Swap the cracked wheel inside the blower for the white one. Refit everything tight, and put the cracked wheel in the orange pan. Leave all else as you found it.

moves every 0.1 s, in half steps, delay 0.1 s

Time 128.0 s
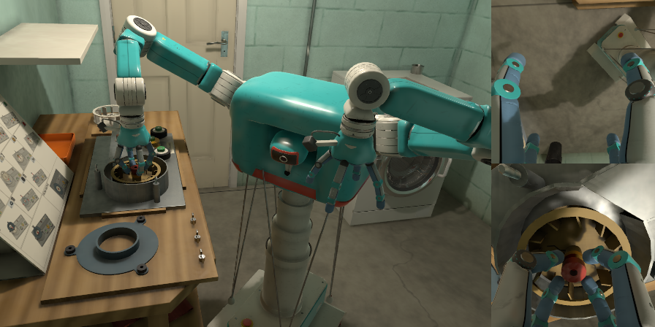C528 R434629481500600500590500544033t500477623i524500623m500523623r476500623e423555549 L555598412500600501417500556126t500573623i573500623m500427623r427500623e624566411

R499498503500620500500e511480496
R501498502500622500500
R503496501498620501500
R501496502498612501500
R501498502500570500500
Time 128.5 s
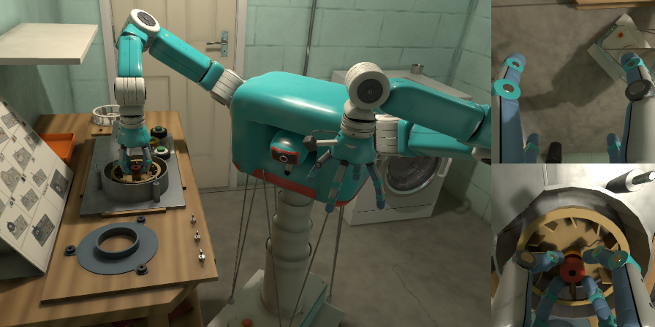C528 R434629481500600500579500439033t500477623i524500623m500523623r476500623e426551548 L555597412500600500417500556126t500573623i573500623m500427623r427500623e624565411

R501498502500526500500
R500496500500504500500
hold
Rt500503500i497500500m500496500r504500500
R501498502500498500500t500509500i491500500m500495500r505500500
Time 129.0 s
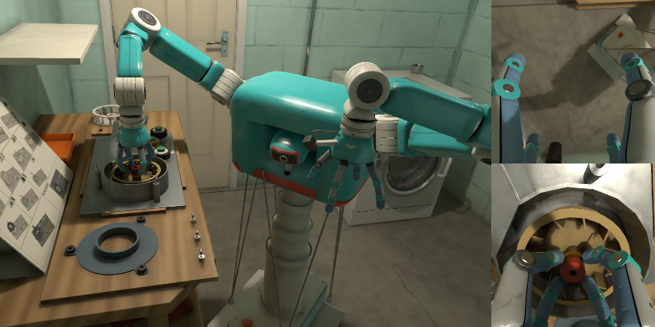C528 R433629481500600500564500423033t500477623i524500623m500523623r476500623e426550548 L555597412500600500417500556126t500573623i573500623m500427623r427500623e624565411

Rt500507501i496500500r505500500
R501498502500496500500t500504501i495500500m500495500r505500500
R503496501500494500500t500498500i500500499m500495500r505500500
R502498499500490500500t500504498i495500498m500496498r504500498
R503498501500478500500t500510496i489500495m500490495r511500495
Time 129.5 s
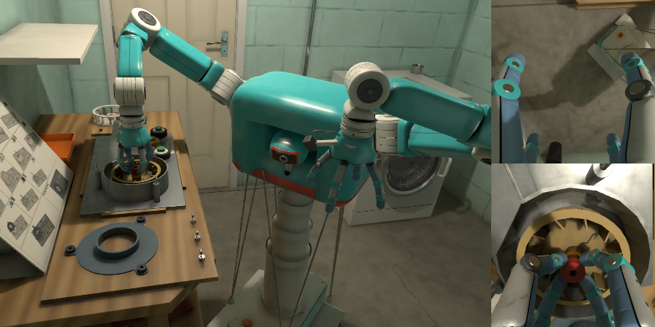C528 R433629481500600500567500425024t500482624i519500623m500519624r481500624e426550548 L555597412500600500417500556126t500573623i573500623m500427623r427500623e624565411

R503498501500440500500t500513494i485500493m500487493r513500492e496504501
R503498501500402500500i486500494r513500493
R503496501500384500500m500487493r514500493
R503496501500380500500t500513494i485500493m500485493r515500493
R503496501500378500500t500514493i483500491m500483491r517500491e492514502
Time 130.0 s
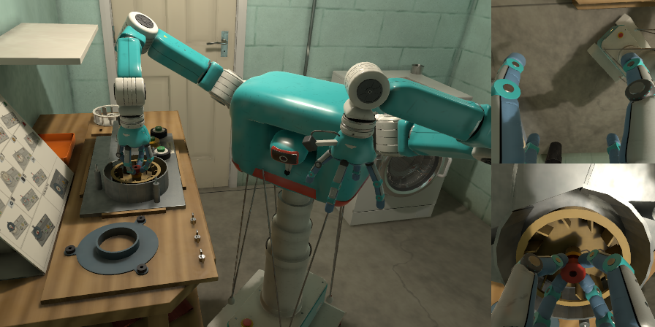C528 R433629481500600500600500492021t500483623i517500622m500518623r482500622e424553548 L555597412500600500417500556126t500573623i573500623m500427623r427500623e624565411

R503496501502380499500i482499491m500482491r518499491
R503496501502378499500i482499491r518499491
R503496501500378500500i482499491r518499491
R503496501500380500500e494510502
R503496501500380500500
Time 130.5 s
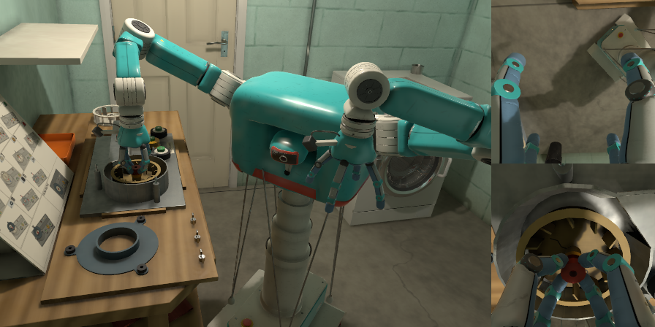C528 R433629481500600500550500587021t500483623i517500622m500517622r483500622e422557549 L555597412500600500417500556126t500573623i573500623m500427623r427500623e624565411

R503496501500380500500
R503496501500380500500
R503496501500378500500e496510499
R503496501500380500500
R503496501500380500500i482499491r517499491
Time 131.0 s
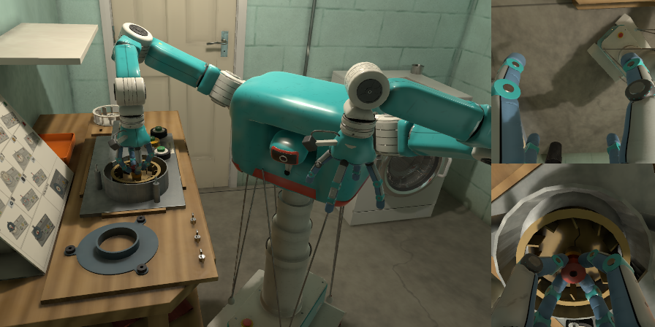C528 R433629481500600500444500583021t500483623i517500623m500518623r483500622e420561550 L555597412500600500417500556126t500573623i573500623m500427623r427500623e624565411

R503496501502380499500i482499490r517499490e496510499
R503496501503380501500i482499490r517499490
R503496501500380500500t500514492i482499490r517499490
R503496501500380500500i482499491r518499491e496510501
R503496501500380500500i482499491m501482490r518499491
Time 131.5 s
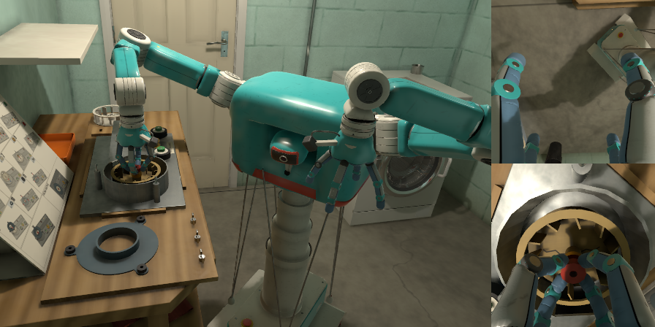C528 R433629481500600500401500485021t500484623i517500622m500518623r483500622e418564550 L555597412500600500417500556126t500573623i573500623m500427623r427500623e624565411

R503496501500378500500t500514493i482499491r517499491
R503496501500380500500i483499491r518499491e496510499
R502496499500380500500i483498491r518498490
R502496499500386500500i483498491r518498491e497506499
R502496499500430500500i483498491r518498490
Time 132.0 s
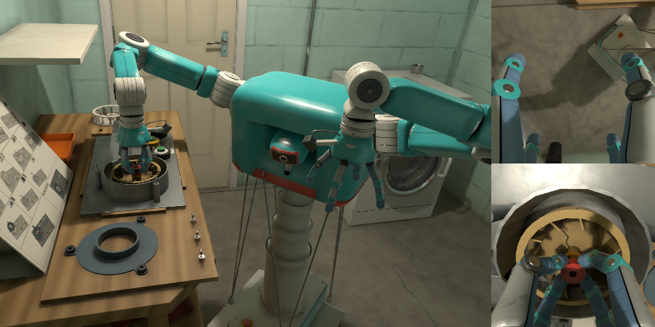C528 R433629481500600500470500405021t500483623i517500622m500517622r482500623e417567550 L555597412500600500417500556126t500573623i573500623m500427623r427500623e624565411

R504496499500474500500i483498491r518498491
Ri483498491r518498490
Ri483498491r518498490
Rt500511495i487499494m500486494r514499494
Rt500504498i495499498m500495498r505499498
R504496499498504501500t500499500i501500500m500501500r499500500
R502498499498512501500t500498500i502500500m500502500r498500500
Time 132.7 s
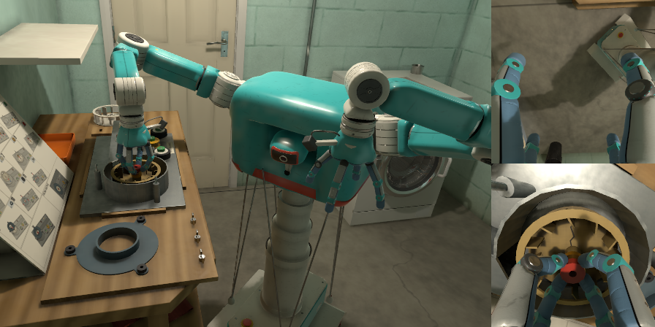C528 R433629481500600500491500400022t500483623i517500623m500518623r482500623e417567550 L555597412500600500417500556126t500573623i573500623m500427623r427500623e624565411

R503498501500528500500t500497500i503500500m500503500r497500500
R503498501500564500500t500497500i503500500m500503500
R501498502500600500500e504490499
R501496502500618500500m500501500
R501496502500620500500
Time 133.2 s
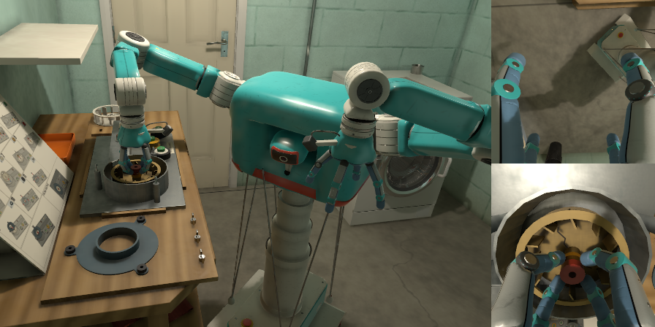C528 R433629481500600500439500421029t500478624i520500623m500521623r478500623e417566550 L555597412500600500417500556126t500573623i573500623m500427623r427500623e624565411

R501498502498620501500i501500500e506488500
R500498500498620501500t500499500i501500500m500501500
R501496502500622500500i502500500r499500500
R501496502500622500500e504488499
R501498502498620501500
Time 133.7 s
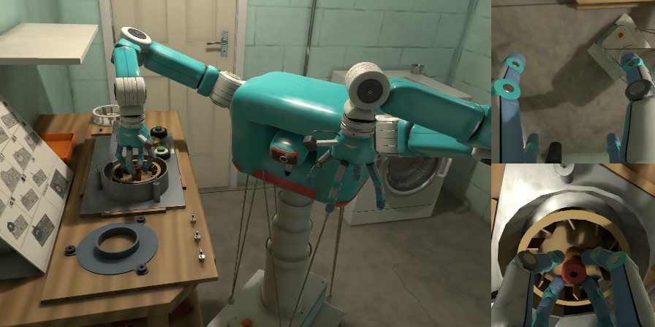C528 R434629481500600501402500522031t500478624i522500623m500522623r478500623e419563550 L555597412500600500417500556126t500573623i573500623m500427623r427500623e624566411

R501498502498618501500
R501498502500620500500e508484499
R501496502500620500500
R502496499498620501500
R501498502498620501500
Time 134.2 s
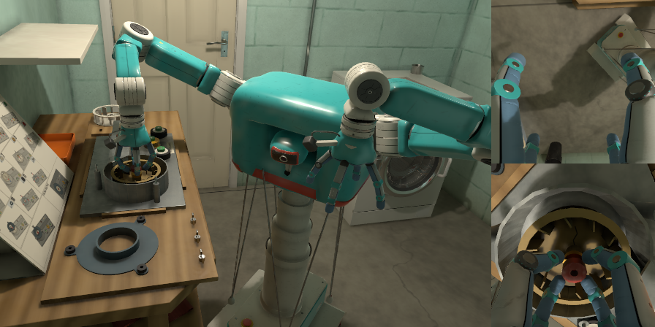C528 R434629481500600501476499597032t500477624i523500623m500522623r477500623e420560549 L555598412500600501417500556126t500573623i573500623m500427623r427500623e624565411

R501496502498620501500e508486498
R501496502500620500500
R503496501500622500500e510482497
R501498502498620501500
R500498500498620501500
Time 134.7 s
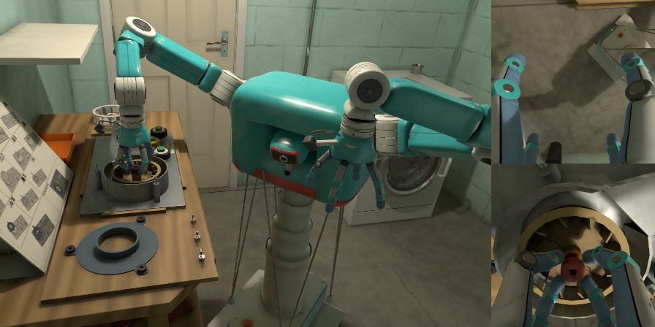C528 R434629481500600500578500563032t500477624i523500623m500522623r477500623e422556549 L555597412500600500417500556126t500573623i573500623m500427623r427500623e624565411

R501498502500620500500e510484497
R501496502500620500500
R500496500498620501500
R501498502498620501500e513480496
R501498502498614501500
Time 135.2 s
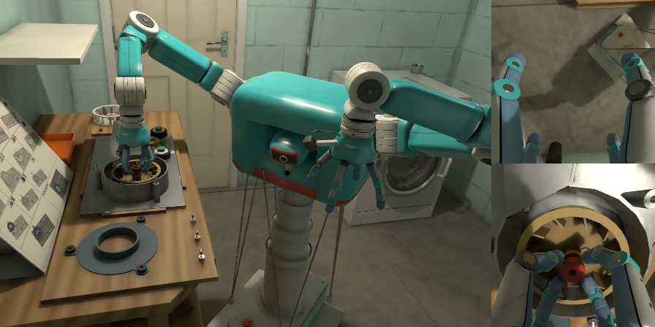C528 R434629481500600500591500458032t500477624i523500623m500522623r477500623e425552548 L555597412500600500417500556126t500573623i573500623m500427623r427500623e624565411

R501496502500572500500
hold
R501498502500504500500
hold
hold
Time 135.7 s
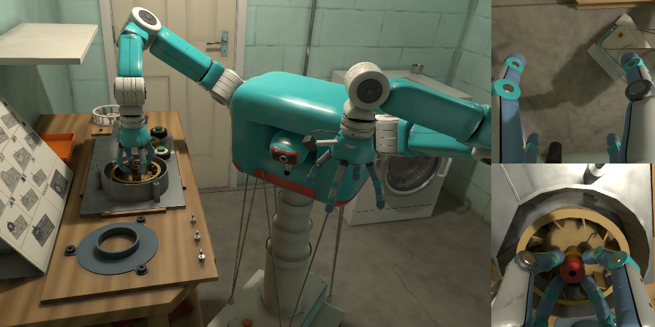C528 R434629481500600500564500423032t500477624i523500623m500522623r477500623e427550548 L555597412500600500417500556126t500573623i573500623m500427623r427500623e624565411

R501496502500498500500t500505499i497500500m500496500r504500500
R501498502500496500500t500506499i496500500m500495500r505500500
R500498500500488500500t500506500r505500500
R500498500500474500500t500503500i496500500m500495500r505500500
R501496502500438500500t500499500i496500501m500499500r501500500
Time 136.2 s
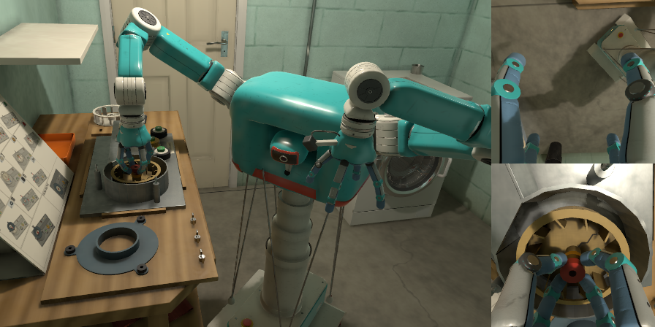C528 R434629481500600500568501426024t500481623i520500623m500519623r480500624e426550548 L555597412500600500417500556126t500573623i573500623m500427623r427500623e624565411

R503496501500400500500i496500500
R503498501500382500500t500506498i496500498m500494497r507500497e490514503
R500498500500380500500t500512495i489500494m500487494r515500493
R502498499502382499500t500513495i487500493m500485493r517500492
R503498501502380499500
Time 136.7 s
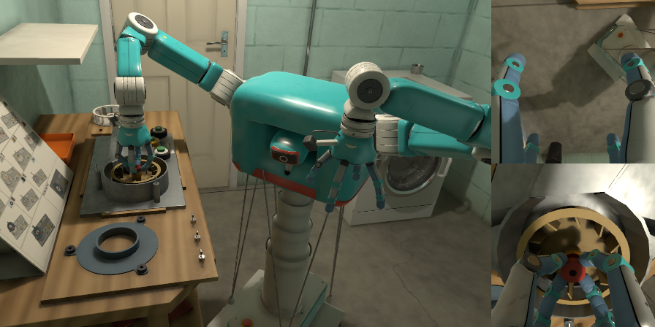C528 R433629481500600500599500514022t500482623i518500623m500518623r482500623e424553549 L555597412500600500417500556126t500573623i573500623m500427623r427500623e624565411

R503496501500378500500i487500493m500485493e492514502
R503496501500380500500t500513494i484500492m500483492r517500492
R503496501500380500500t500511495i487500494m500486494r514500493
R503496501500380500500t500512494i486500492m500485492r516500492e494510502
R503496501500380500500t500511495i487500494m500486493r514500493
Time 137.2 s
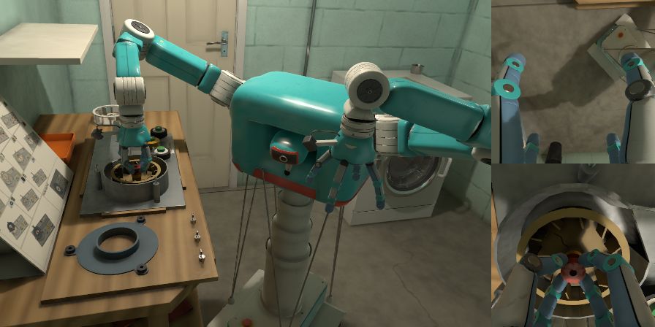C528 R433629481500600500529500596021t500483623i518500623m500517623r483500623e421558549 L555597412500600500417500556126t500573623i573500623m500427623r427500623e624565411

R503496501500380500500
R503496501500380500500i486500493m500485493r515500493
R503496501500380500500t500513494i484500492m500483492r517500492e496508501
R503496501500378500500t500514493i482500490m500481490r518500490
R503496501500380500500r519500490
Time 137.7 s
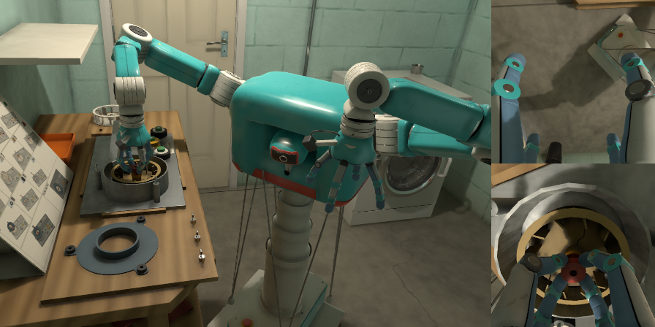C528 R433629481500600500435500576021t500483623i518500623m500517623r483500623e420561550 L555597412500600500417500556126t500573623i573500623m500427623r427500623e624565411

R503496501500380500500m500480489
R504496501501380502500e497508497
R504496501501380502500
R504496501500380500500
R502496499500378500500e497508499
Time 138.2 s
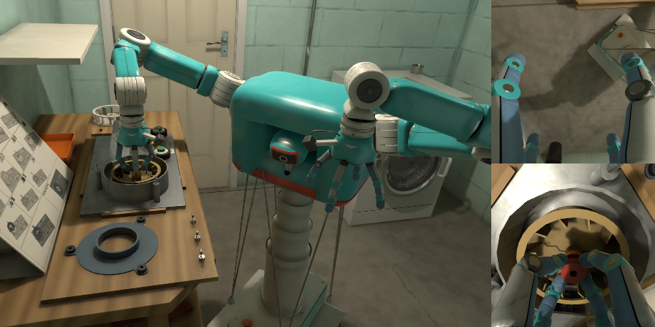C528 R433629481499600500403499474021t500483623i517500622m500517623r483500623e418564550 L555597412500600500417500556126t500573623i573500623m500427623r427500623e624565411

R504496499500378500500
R504496501500380500500
R504496501500388500500e497508499
R504496501500428500500
R504496501500474500500
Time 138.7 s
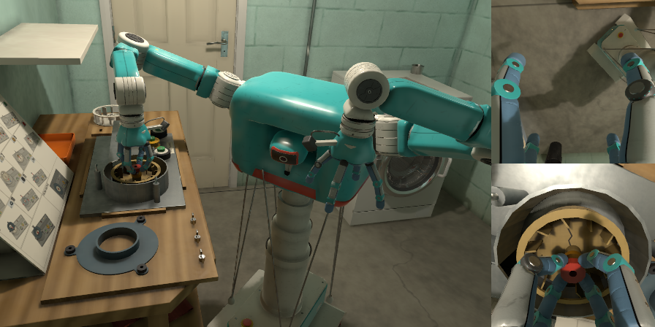C528 R433628481500600500479500402021t500483623i517500622m500517623r483500623e417567550 L555597412500600500417500556126t500573623i573500623m500427623r427500623e624565411

hold
R504496501500500500500
Rt500511495i487500494m500485493r515500493
Rt500504498i495500498m500495498r506500498
R504496501500504500500t500499500i501500500m500501500r499500500
R504498501500512500500t500498500i502500500m500502500r498500500
R503498501500526500500t500497500i503500500m500503500r497500500
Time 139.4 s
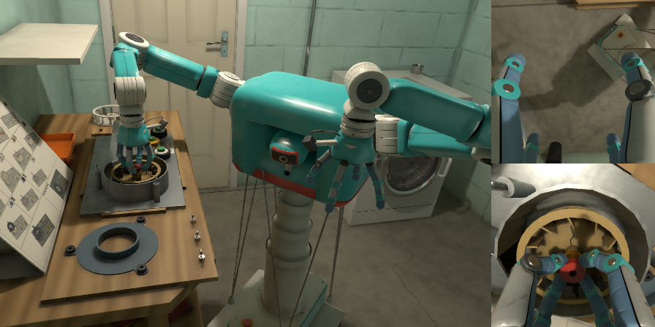C528 R433628481500600500490500400023t500482623i518500623m500518623r481500624e417567550 L555597412500600500417500556126t500573623i573500623m500427623r427500623e624565411

R503498501500564500500t500497500i504500500m500503500
R500498500500600500500i502500500r498500499
R500496500498614501500e504486501
R501496502498616501500
R501496504500618500500
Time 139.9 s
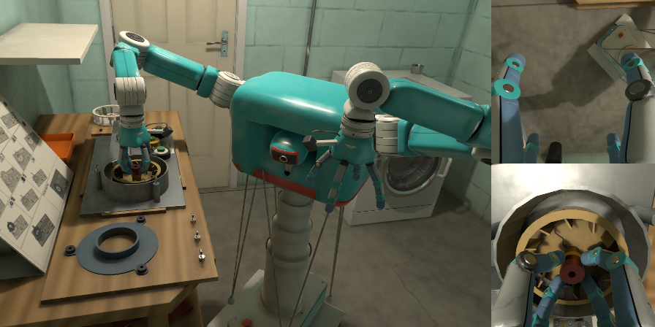C528 R433629481500600501439500421030t500478624i521500622m500521623r478500624e418566550 L555597412500600500417500556126t500573623i573500623m500427623r427500623e624565411

R501498502499618498500i501500500e506490498
R500498500498618501500
R501496502498618501500t500499499
R501496502500618500500t500499500i501500501m500501500e504488501
R501498502500618500500t500499500
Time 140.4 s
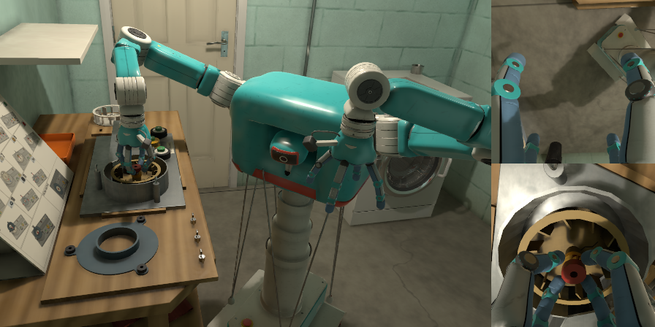C528 R434628481500600500404500529030t500478623i522500622m500522623r477500623e419563550 L555598412500600501417500556126t500573623i573500623m500427623r427500623e624565411

R501498502498618501500
R501498502498618501500e506486500
R501496502500618500500
R502496499500618500500
R501498502500618500500e508486499
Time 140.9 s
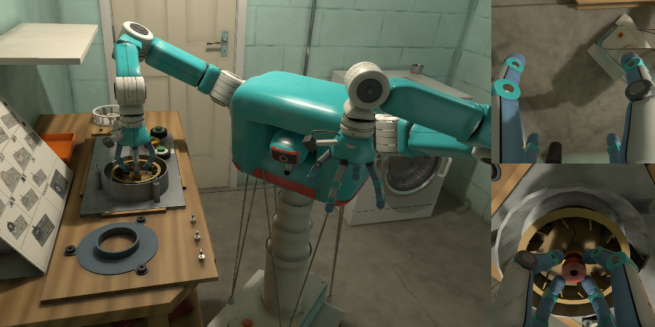C528 R434628481500600500483500598032t500477623i523500623m500523623r477500623e420559550 L555597412500600500417500556126t500573623i573500623m500427623r427500623e624565411

R501498502498618501500
R501496502498618501500
R501496502500616500500e508484498
R501498502500618500500
R500498500498618501500
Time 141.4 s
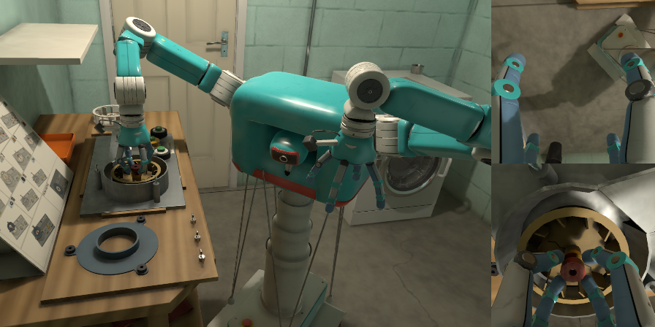C528 R433628481500600500580500560032t500477623i523500623m500523623r477500623e422556549 L555597412500600500417500556126t500573623i573500623m500427623r427500623e624565411

R501498502498618501500e511484496
R501496502500608500500
R503496501500568500500
R500498500500526500500
hold
